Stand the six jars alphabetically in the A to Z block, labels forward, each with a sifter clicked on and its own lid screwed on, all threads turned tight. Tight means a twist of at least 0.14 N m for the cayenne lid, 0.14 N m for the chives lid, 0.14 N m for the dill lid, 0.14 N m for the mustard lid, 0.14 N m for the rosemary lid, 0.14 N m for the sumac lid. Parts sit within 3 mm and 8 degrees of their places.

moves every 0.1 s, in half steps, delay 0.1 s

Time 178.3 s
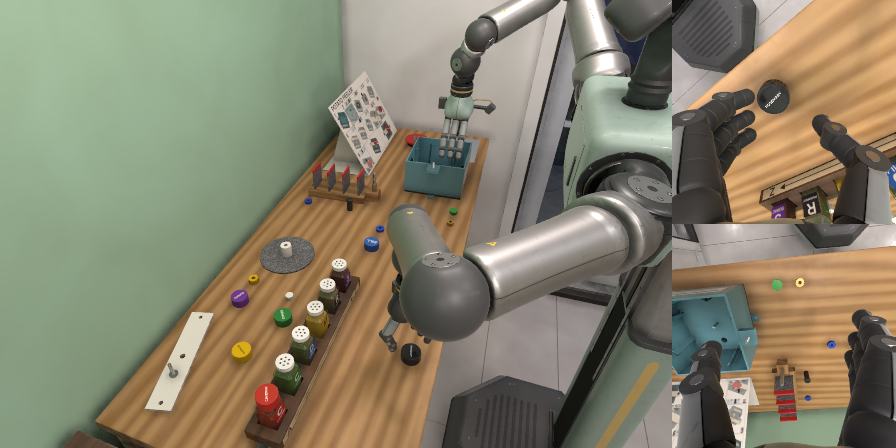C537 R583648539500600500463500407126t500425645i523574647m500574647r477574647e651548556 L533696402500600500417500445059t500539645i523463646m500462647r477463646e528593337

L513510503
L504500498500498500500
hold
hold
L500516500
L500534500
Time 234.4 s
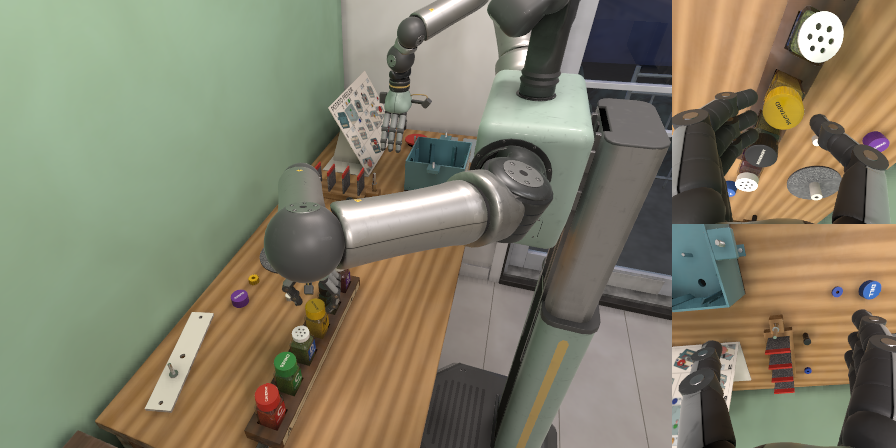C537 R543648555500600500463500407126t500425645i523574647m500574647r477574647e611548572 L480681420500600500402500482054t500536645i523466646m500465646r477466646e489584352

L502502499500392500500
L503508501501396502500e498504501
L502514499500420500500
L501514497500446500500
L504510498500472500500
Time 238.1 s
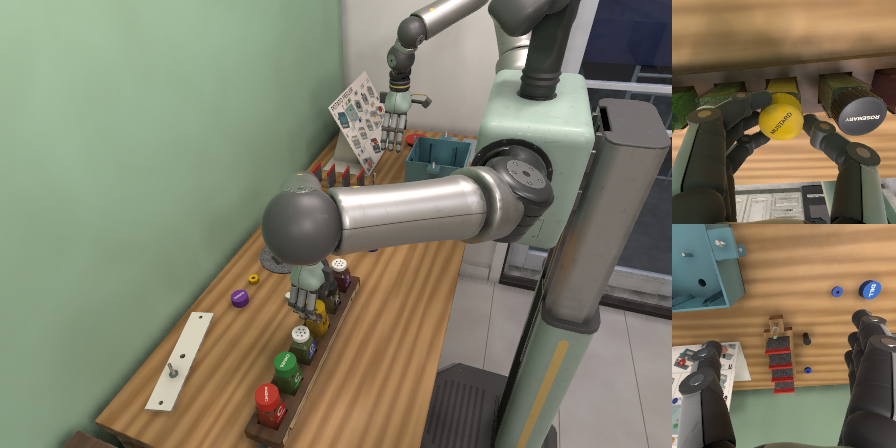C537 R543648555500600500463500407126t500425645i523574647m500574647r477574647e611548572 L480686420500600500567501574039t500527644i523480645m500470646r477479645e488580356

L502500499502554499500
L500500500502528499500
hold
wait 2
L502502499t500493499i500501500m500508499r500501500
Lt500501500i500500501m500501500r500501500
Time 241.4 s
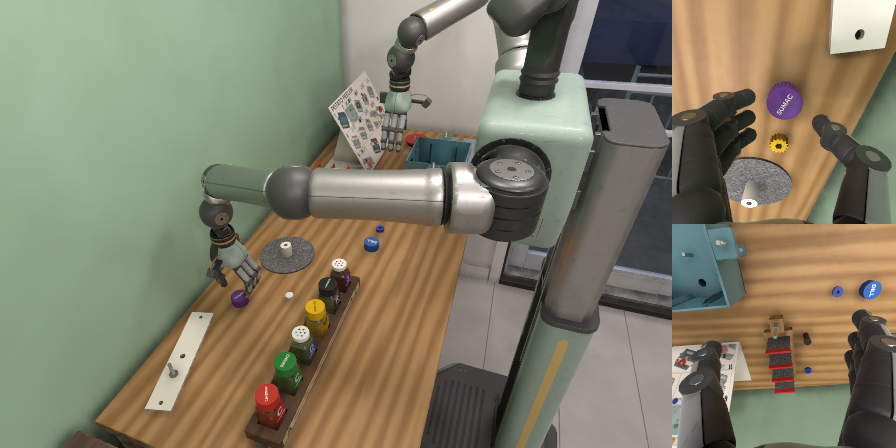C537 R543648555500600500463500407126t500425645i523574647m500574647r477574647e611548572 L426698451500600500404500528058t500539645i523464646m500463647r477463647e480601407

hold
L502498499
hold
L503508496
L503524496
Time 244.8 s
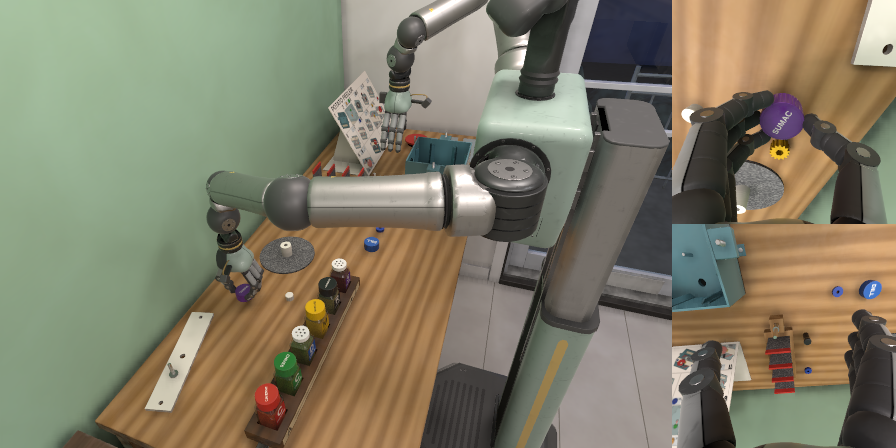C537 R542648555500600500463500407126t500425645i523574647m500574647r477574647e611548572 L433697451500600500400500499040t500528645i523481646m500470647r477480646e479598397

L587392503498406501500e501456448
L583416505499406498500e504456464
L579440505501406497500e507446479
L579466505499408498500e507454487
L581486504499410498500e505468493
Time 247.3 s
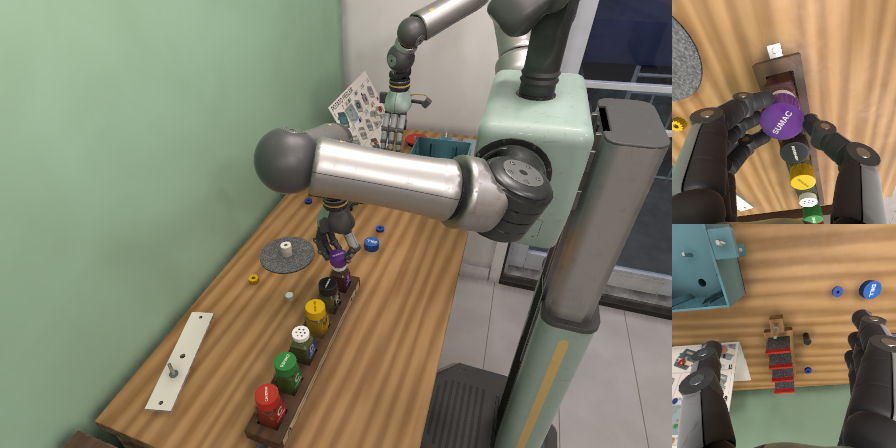C537 R542648555500600500463500407126t500425645i523574647m500574647r477574647e611548572 L494679456500600500578500437040t500528645i523481646m500470647r477480646e481577391

L501508497
L502508499
L502510499
L501510497
L501510497
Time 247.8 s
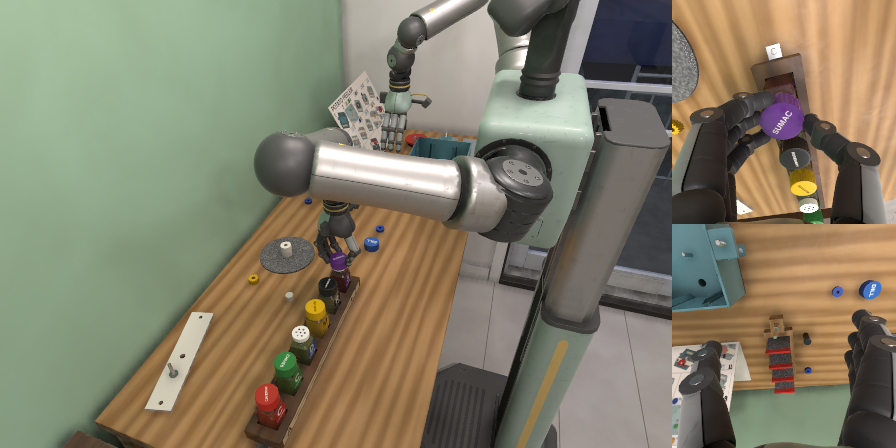C537 R543648555500600500463500407126t500425645i523574647m500574647r477574647e611548572 L494682456500600499578500437040t500528645i523481646m500470647r477480646e481579392

L503510496
L504510498
L502508499
L501510497
L501498497
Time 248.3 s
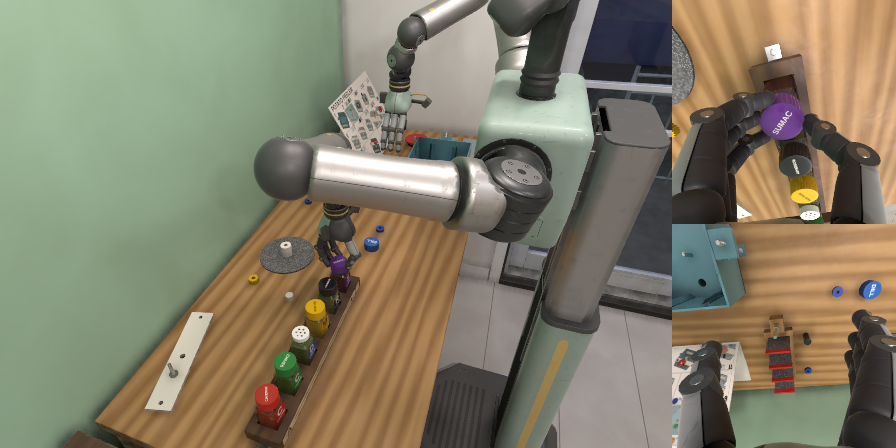C537 R543648555500600500463500407126t500425645i523574647m500574647r477574647e611548572 L494684456500600500578500437039t500528645i523481645m500471647r477480646e480580392

hold
hold
hold
hold
hold
L501500497502518499500
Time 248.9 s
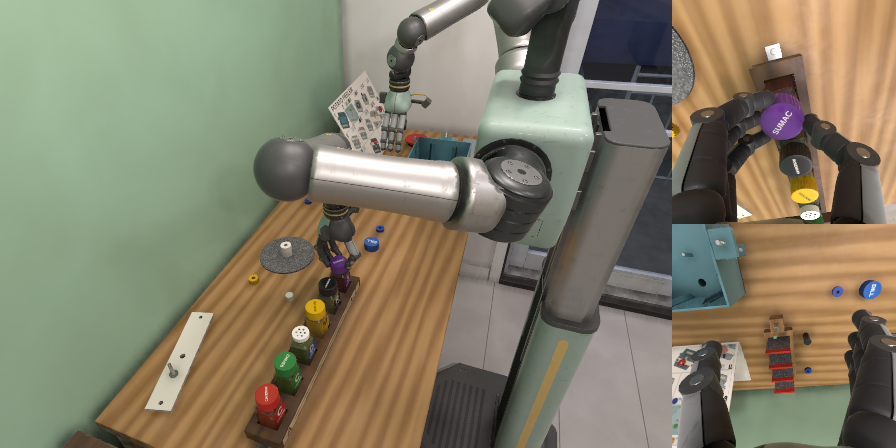C537 R543648555500600500463500407126t500425645i523574647m500574647r477574647e611548572 L494684456500600500578500437040t500528645i523481646m500470647r477480646e480580392

L501502497502542499500
L501502497500570500500
L500504496500594500500e504488512
L498504496500606500500
L499504498500612500500e504480507
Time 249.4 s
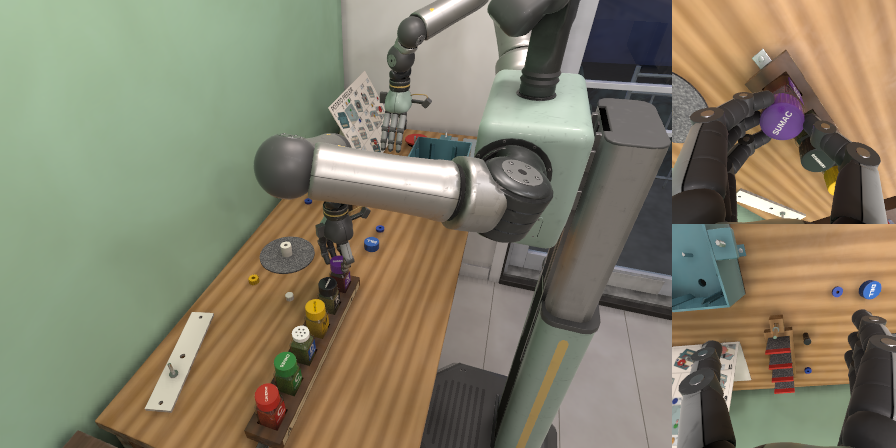C537 R543648555500600500463500407126t500425645i523574647m500574647r477574647e611548572 L494684456500600500529500404039t500528645i523481646m500471647r477480646e481578393

L499504498500612500500
L499504498500612500500
L499502498499614498500e505480511
L499502498499612498500
L500504500500610500500e505482515
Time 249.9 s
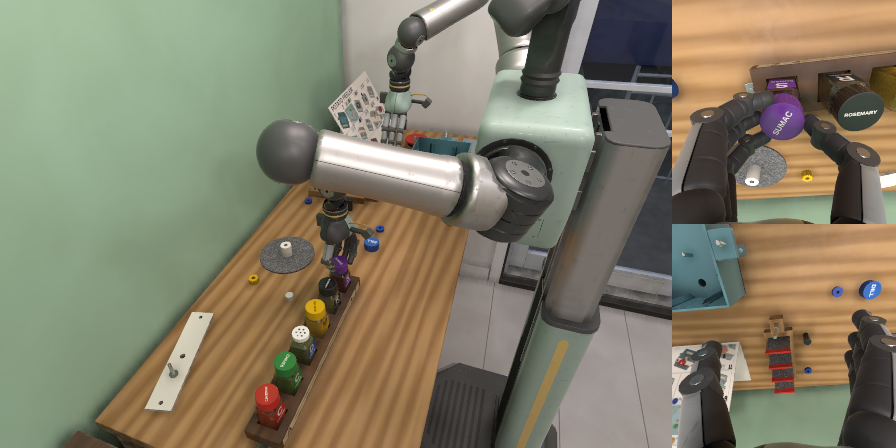C537 R543648555500600500463500407126t500425645i523574647m500574647r477574647e611548572 L494685456500600500431500427039t500528645i523481646m500471647r477481646e483572395

L500504500500612500500
L500502500500612500500e507480514
L500502500500610500500
L500504500500612500500
L501502502500612500500e498502505
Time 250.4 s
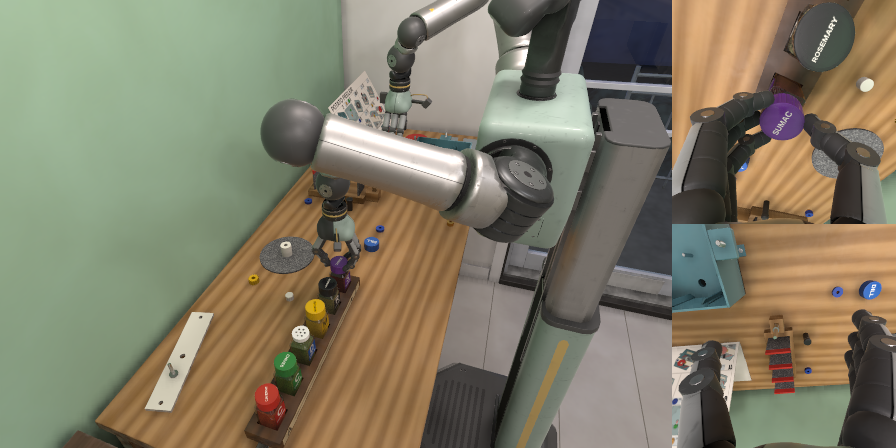C537 R543648555500600500463500407126t500425645i523574647m500574647r477574647e611548572 L493685456500600500401500512039t500528645i523481646m500471647r477481646e484568398

L503502501502610499500
L502504499502612499500
L504504498500612500500m500512498r500504498e499502503
L504502500500612500500
L504502500502612499500
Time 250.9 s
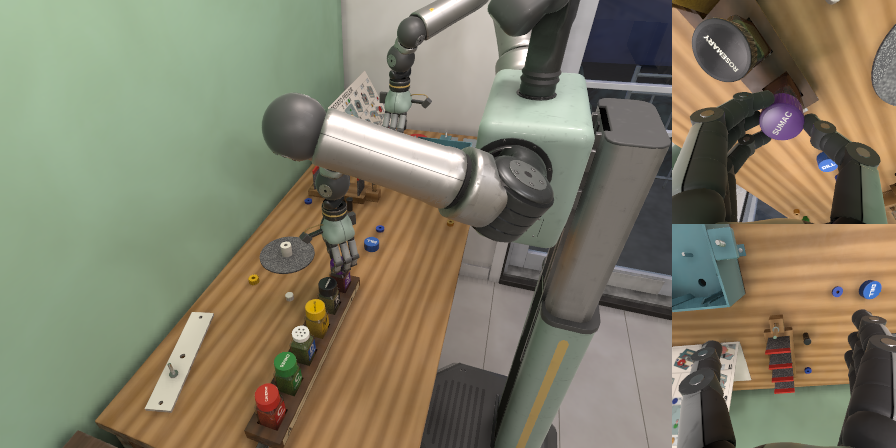C537 R543648555500600500463500407126t500425645i523574647m500574647r477574647e611548572 L494685457500600500472500596039t500527645i523481646m500470647r477481646e485567399

L504504498502612499500e497508499
L505502497502612499500
L505502497502610499500e498506501
L505504497500612500500e496508500
L504502496500610500500
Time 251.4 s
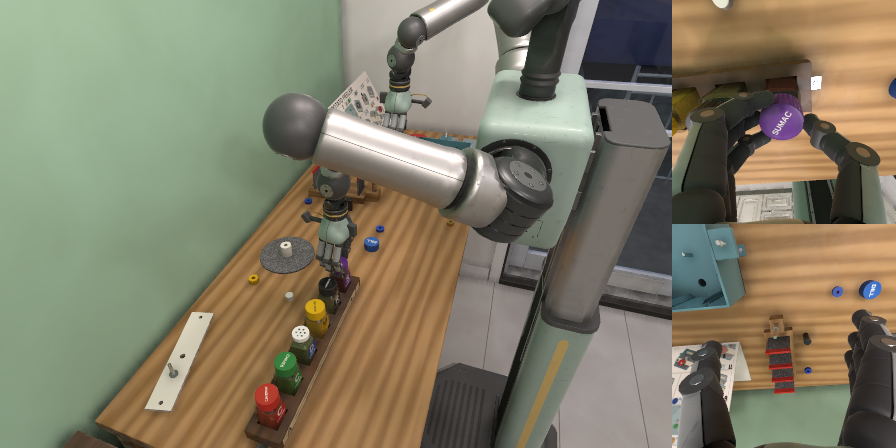C537 R543648555500600500463500407126t500425645i523574647m500574647r477574647e611548572 L494685457500600500569500572039t500527645i523481646m500470647r477480645e485567399

L503502496501610497500
L503504496501606497500
L502502495502580499500
L502502495500556500500
L501502497500528500500
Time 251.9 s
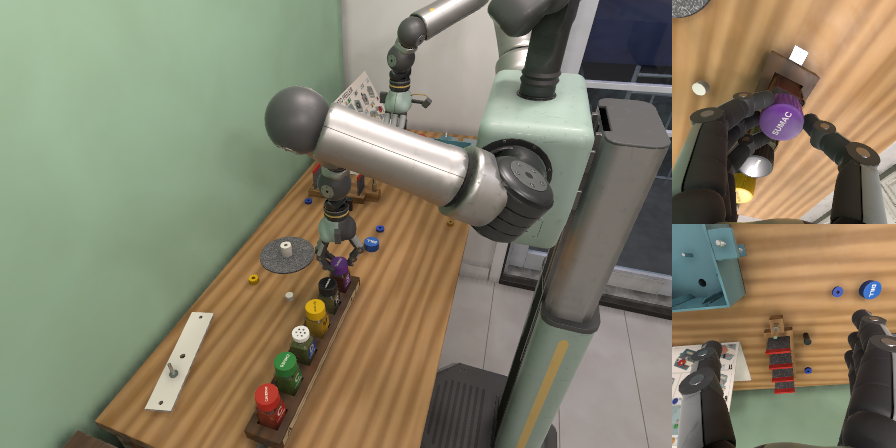C537 R543648555500600500463500407126t500425645i523574647m500574647r477574647e611548572 L494685456500600500600500492039t500527645i523481646m500470647r477480645e486564401

L501502497
hold
L501502497499500498500
hold
hold
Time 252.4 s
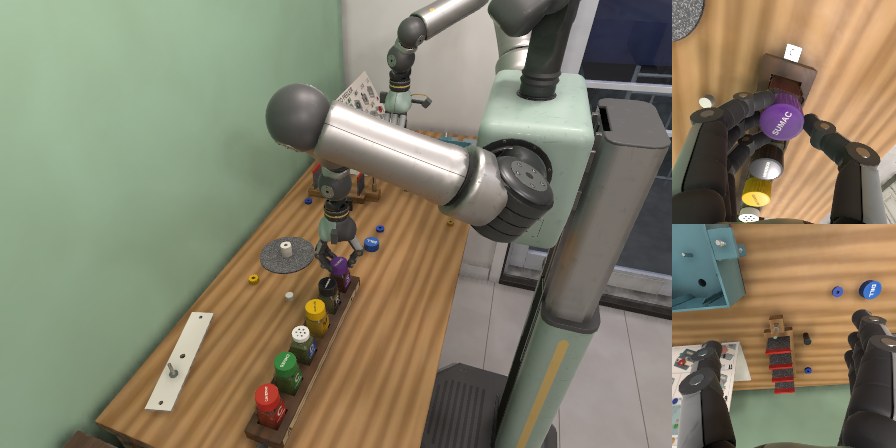C537 R543648555500600500463500407126t500425645i523574647m500574647r477574647e611548572 L494685456500600500599500483039t500527645i523481646m500470647r477480645e486564401

L501504497t500491498m500510498r500503499
Lt500497500i500501500m500503500r500501500
Lt500501500i500499500m500499500r500499500
hold
Lt500501500i500498500m500499500r500499500
L501498497m500499500r500498500
L503488496t500503500i500496500m500497500r500496500e504488500
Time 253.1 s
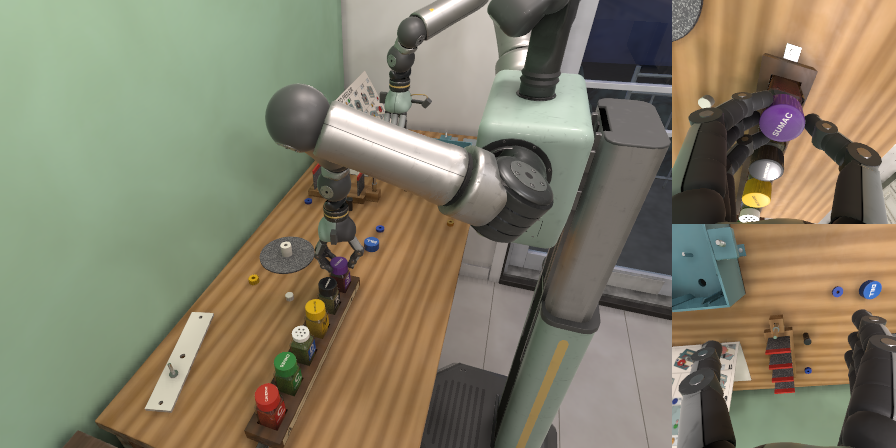C537 R542648555500600500463500407126t500425645i523574647m500574647r477574647e611548572 L494686456500600500599500483043t500529645i523480646m500468647r477479645e486564401

L503478496500496500500t500507500i500490501m500494500r500489501
L501478497501482502500t500509500i500487501m500494500r500488501
L502484499501462502500t500506500m500496500
L500492500500432500500t500502500m500499499
L500496500500406500500i500497500m500501499
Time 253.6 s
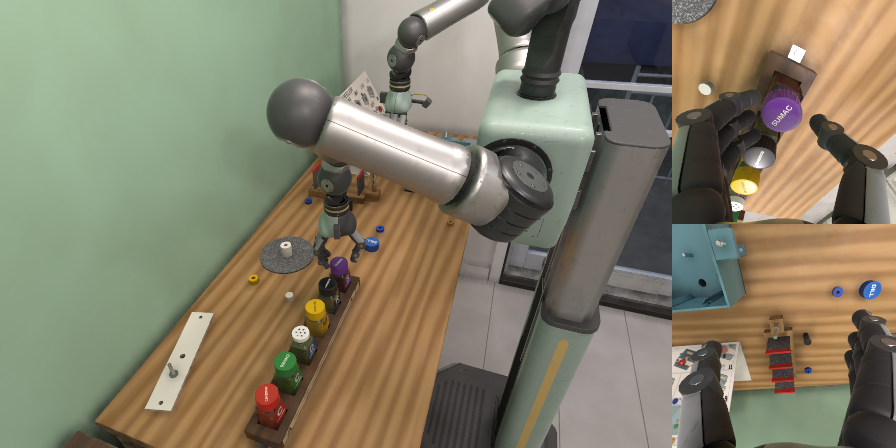C537 R543648555500600500463500407126t500425645i523574647m500574647r477574647e611548572 L495681457500600500599500514056t500536645i523467647m500463647r477467646e487563399

L499500498500396500500m500503500e491518491
L499500498500394500500m500502500
L502498499500392500500
L502498499499394503500
L499500498499392503500e494518496
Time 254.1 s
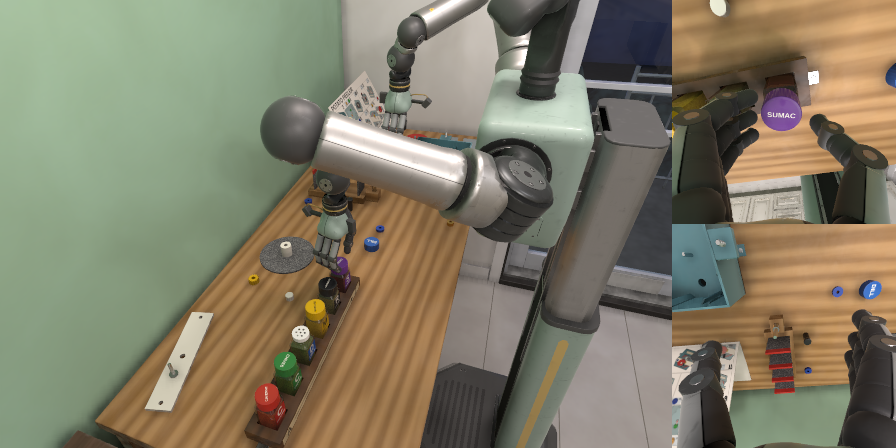C537 R543648555500600500463500407126t500425645i523574647m500574647r477574647e611548572 L494681457500600500541500591054t500536645i523466647m500465647r477466646e484568396

L499500498500392500500
L499498498500392500500
L500498496498392501500
L501498497501390502500e496514496
L501500497501392502500
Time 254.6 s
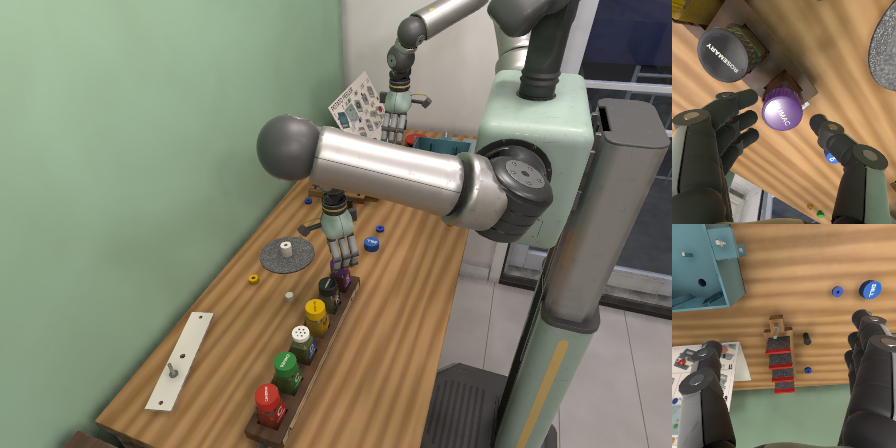C537 R542648555500600500463500407126t500425645i523574647m500574647r477574647e611548572 L494681457500600500443500582054t500536645i523466647m500465647r477466646e482573393

L501500497500394500500
L500500496500390500500
L501498497498390501500e496516500
L503500496498392501500
L503502496500394500500
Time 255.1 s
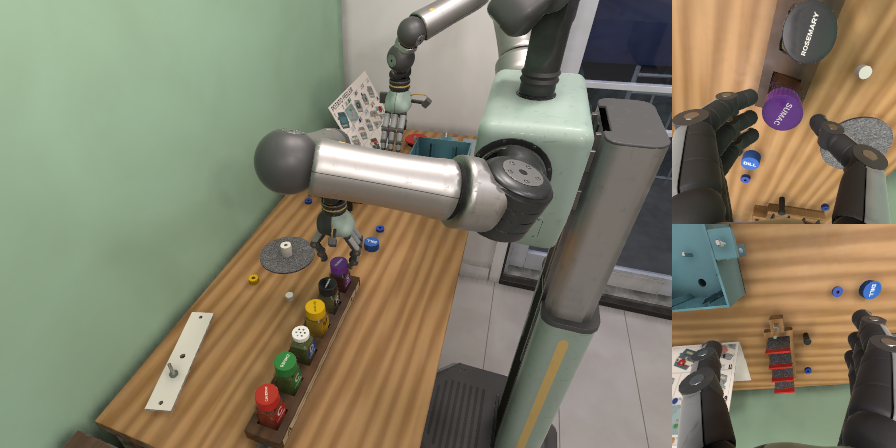C537 R542648555500600500463500407126t500425645i523574647m500574647r477574647e611547572 L494681457500600500400500505054t500536645i523466647m500465647r477466646e481577392

L503508496500400500500e496520496
L501512497500420500500
L501516497501448502500
L501510497501474502500
L504502498500492500500
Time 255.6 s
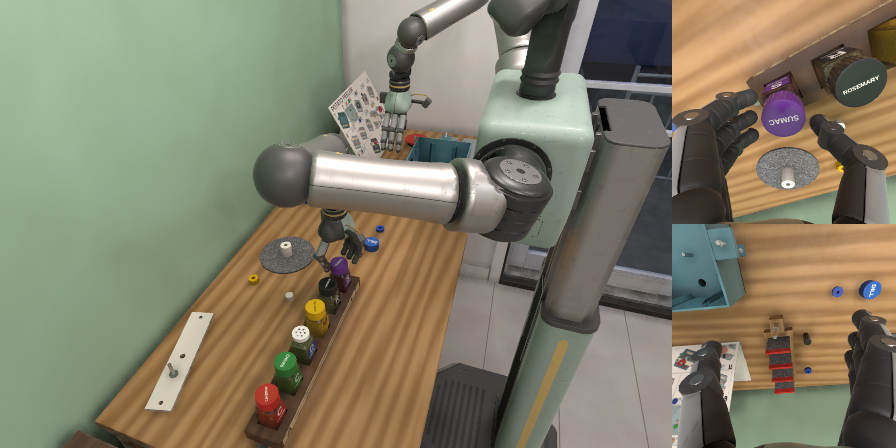C537 R542648555500600500463500407126t500425645i523574647m500574647r477574647e611548572 L494685456500600500423500436054t500536645i523466647m500465647r477466646e480583391

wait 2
L501500497t500498500i500502500m500502500r500502500
Lt500495500i500505500m500505500r500505500
Lt500491500i500509500m500509500r500508500
L501500497t500489500i500511500m500511500r500511500
Lt500488500i500511500m500512500r500511500
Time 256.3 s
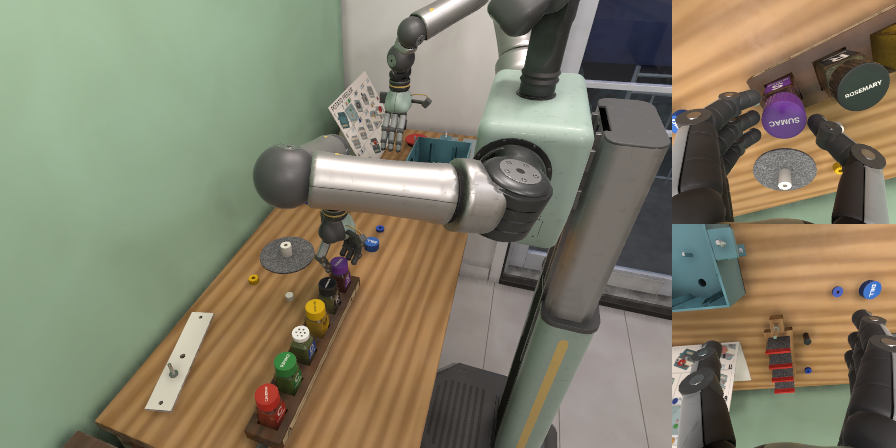C537 R543648555500600500463500407126t500425645i523574647m500574647r477574647e611548572 L494685456500600500423500436046t500533645i523470647m500469647r477470646e480583391

Lt500497499i500499500m500501500r500499500
Lt500492497i500499499m500504498r500499499
L502500499500502500500t500487495i500501498m500508497r500501498
L502502499500518500500
L502502499500540500500t500486496i500506499m500514497r500506499
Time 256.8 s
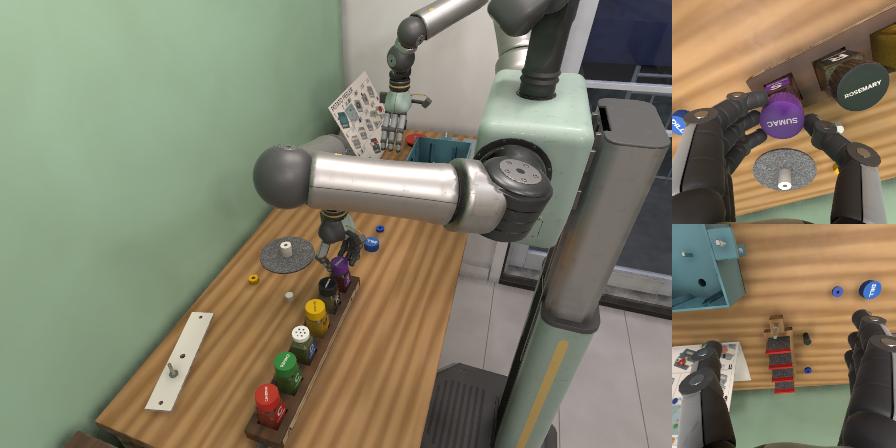C537 R543648555500600500463500407126t500425645i523574647m500574647r477574647e611548572 L494685456500600500422500437041t500528645i523476646m500469647r477476646e480583391

L501502497500570500500m500515497
L501502497500596500500m500516497e504486512
L501502497500608500500
L502502499502612499500r500502500e505480511
L502502499502612499500
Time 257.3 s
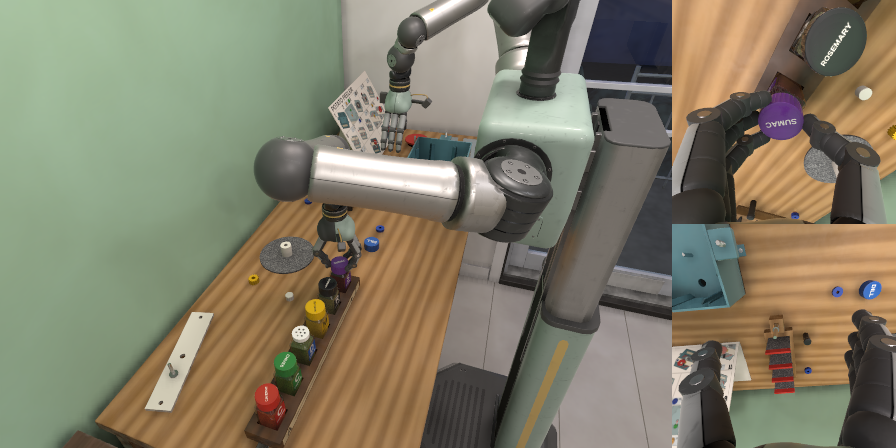C537 R543648555500600500463500407126t500425645i523574647m500574647r477574647e611548572 L494685456500600500401500513039t500526644i523479645m500470647r477480645e481579393

L503502496500610500500
L504502498500610500500
L501502497500610500500e505480515
L501502497502612499500
L503502496502614499500
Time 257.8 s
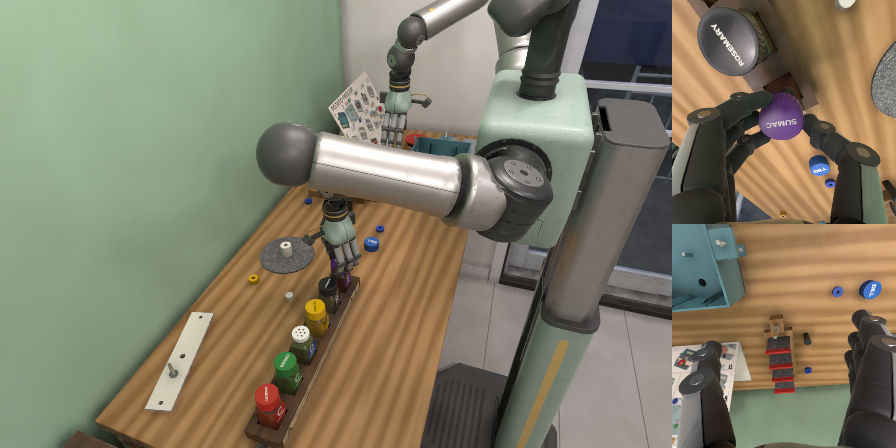C537 R543648555500600500463500407126t500425645i523574647m500574647r477574647e611548572 L494686457500600500452500588039t500526644i523479645m500470647r477480645e482575395

L503502496502610499500e508480512
L502502495502610499500
L502502495502610499500
L500502496502612499500
L501502497502612499500e504490507
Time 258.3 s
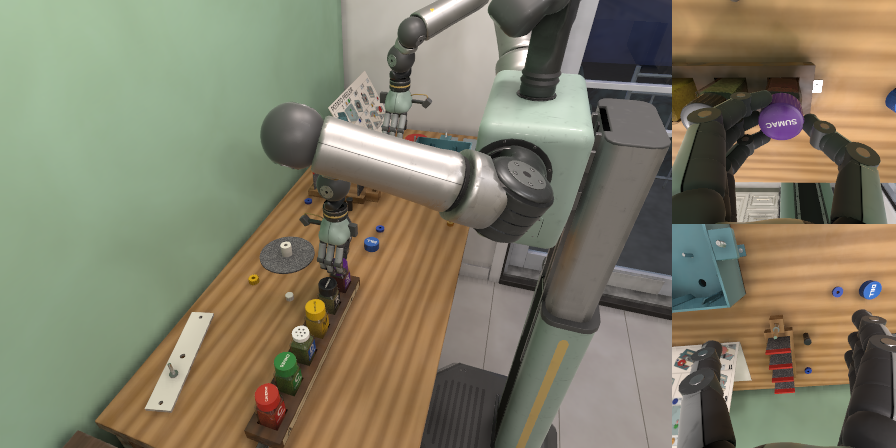C537 R543648555500600500463500407126t500425645i523574647m500574647r477574647e611548572 L494686457500600500553500585039t500526644i523479645m500470647r477480645e484569398

L501502497500604500500e498500501
L501502497500582500500
L501502497502556499500
L501500497502530499500
hold
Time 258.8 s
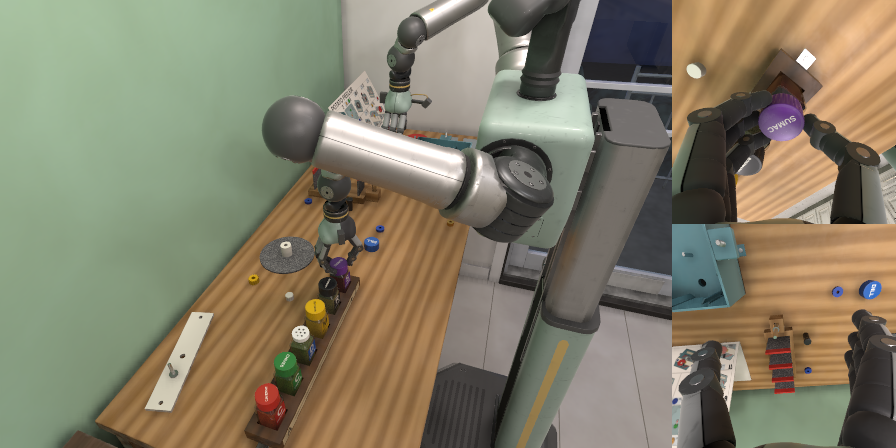C537 R543648555500600500463500407126t500425645i523574647m500574647r477574647e611548572 L494686456500600500598500519039t500527644i523479645m500470647r477481645e484568399

hold
Lt500490498m500511498
L499502498t500497500i500501500m500504500
Lt500501500i500499500m500499500
L501500497r500499500
Li500498500m500499500r500498500
L501496497t500501500m500499500r500497500
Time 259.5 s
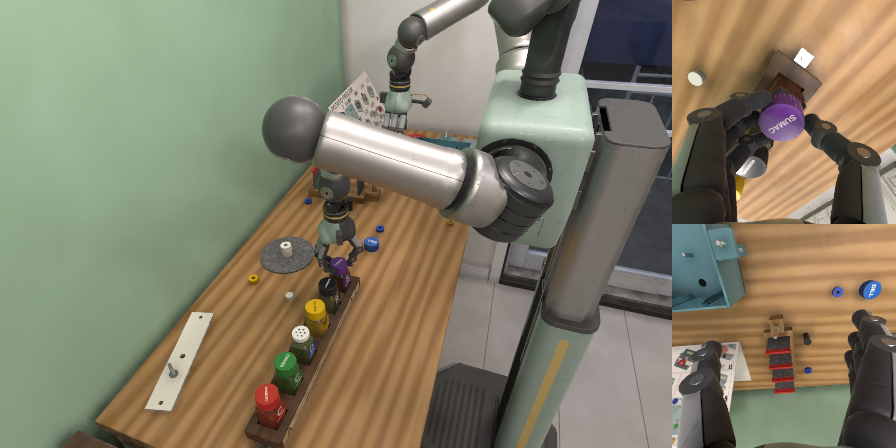C537 R543648555500600500463500407126t500425645i523574647m500574647r477574647e611548572 L494686456500600500599500515043t500529645i523479646m500468647r477481645e484568399

L502482499500500500500t500503500i500496500m500497500r500495500
L504468503500496500500t500507500i500491501m500494500r500489501
L509446513500478500500t500512500i500487501m500491500r500485501
L517432529500458500500t500508500m500494500
L527446549498436501500i500493500m500498499
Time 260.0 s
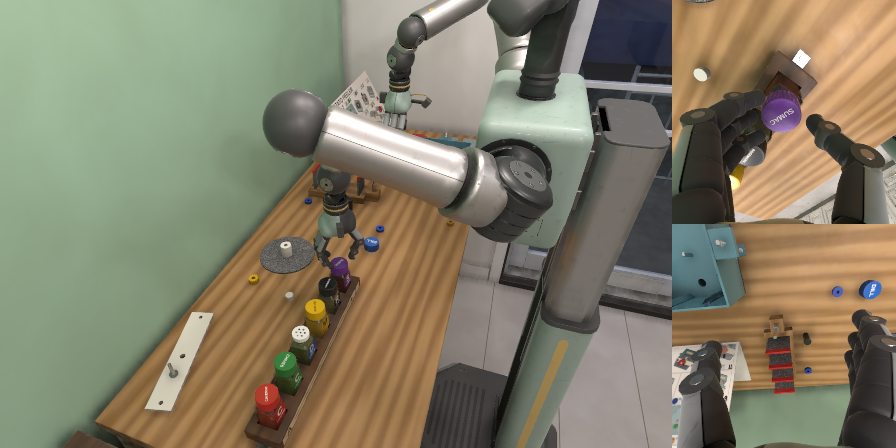C537 R542648555500600500463500407126t500425645i523574647m500574647r477574647e611548572 L495677459500600500597500526056t500536645i523469647m500462647r477469646e487562399

L534468563498416501500i500496500m500501499
L537486573501404502500m500502499e505512567
L537496573501402502500m500502500e506518571
L539508572500402500500e507530575
L540520570500404500500
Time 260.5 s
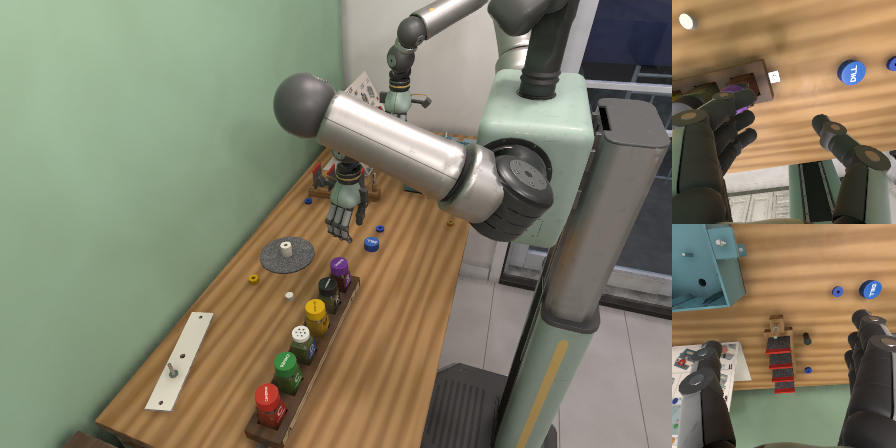C537 R542648555500600500463500407126t500425645i523574647m500574647r477574647e611547572 L505671478500600500546500589058t500539645i523463647m500462646r477464646e489566416

L540546571501404502500
L539574572501404502500
L537592569501406502500
L533592562501416502500
L524568544501440502500
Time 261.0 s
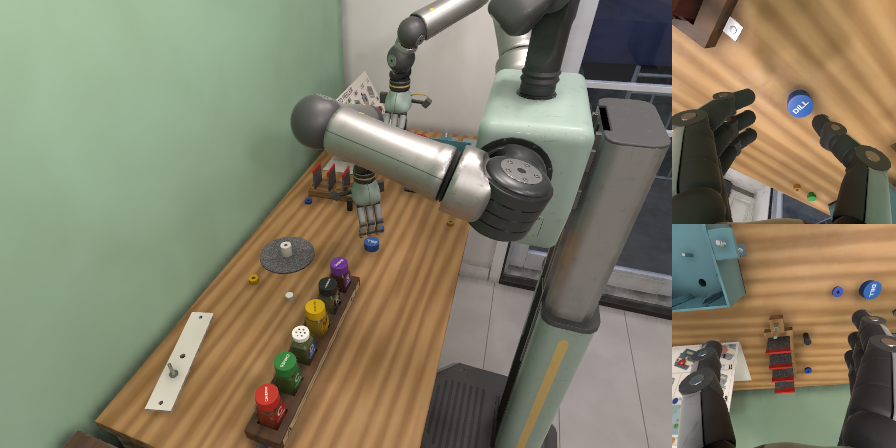C537 R543648555500600500463500407126t500425645i523574647m500574647r477574647e610547572 L515689498500600499460501592058t500539645i523463647m500463647r477464646e493587438

L517544525503462501500
L508518507503482501500
L502504499
hold
L501498497500500500500
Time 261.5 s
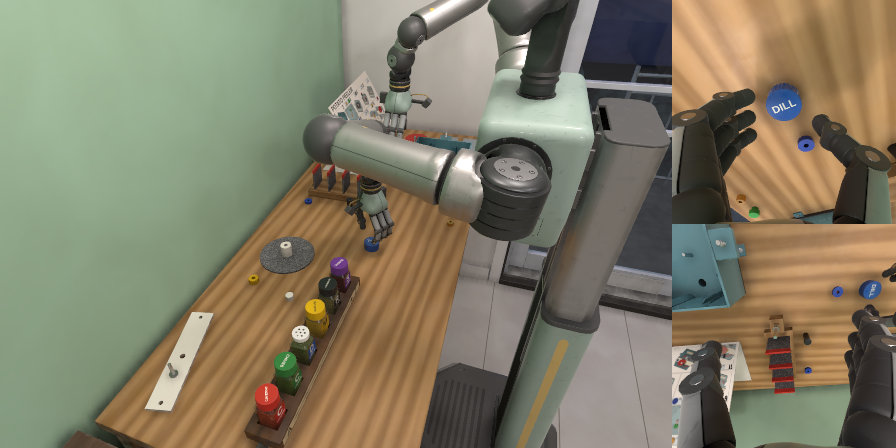C537 R543648555500600500463500407126t500425645i523574647m500574647r477574647e610547572 L518698503500600500438500579058t500539645i523463647m500463647r477464646e494593442

L501500497
L501514497
L501532497
L501538497
L501536497
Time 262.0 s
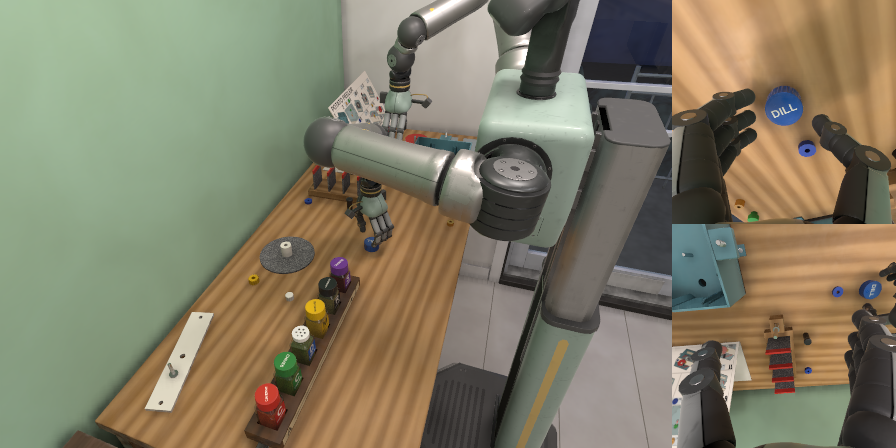C537 R543648555500600500463500407126t500425645i523574647m500574647r477574647e610547572 L517703503500600500438500578058t500539645i523463647m500463647r477464646e495597443

L503520496
hold
L501500497
hold
Lt500498500i500502500m500502500r500501500
